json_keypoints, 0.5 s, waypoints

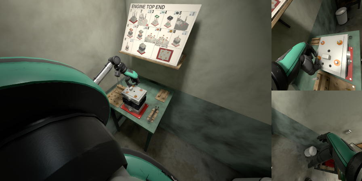R 378 -440 493, 0 0 -100, 100 0 0, 96, tips 15 -12 123, 21 106 124, 4 106 125, -13 107 122, -28 104 102. L 411 411 189, 0 0 -100, -76 65 0, 1, tips 18 -34 105, 18 -58 108, 7 -43 72, -10 -40 64, -21 -39 57. Base. Head 43 45. Camera 64 55 640, 51 48 -71, 68 -73 -1
{"right": {"points": [378.0, -439.9, 612.9, 320.0, -439.9, 492.9, 436.0, -439.9, 492.9], "thumb": [14.9, -12.0, 123.1], "index": [21.1, 105.6, 124.2], "middle": [3.9, 106.3, 125.3], "ring": [-12.6, 106.7, 121.6], "little": [-28.2, 104.4, 102.2]}, "left": {"points": [410.7, 410.9, 308.9, 402.6, 418.1, 188.9, 418.8, 404.1, 188.9], "thumb": [18.1, -34.0, 105.3], "index": [18.5, -57.8, 107.6], "middle": [6.7, -43.2, 71.7], "ring": [-10.0, -39.8, 63.7], "little": [-21.0, -38.9, 57.2]}, "base": [0.0, 0.0, 0.000], "head": [0.751, 0.784]}

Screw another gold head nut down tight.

{"right": {"points": [377.7, -439.8, 613.1, 319.7, -439.8, 493.1, 435.7, -439.8, 493.0]}, "left": {"points": [412.4, 406.1, 308.0, 412.1, 416.6, 188.0, 413.5, 396.7, 187.9], "thumb": [18.0, -38.6, 103.4], "index": [19.6, -50.5, 104.5], "middle": [6.8, -43.2, 66.9], "ring": [-9.9, -39.9, 58.9], "little": [-20.0, -39.9, 54.2]}}
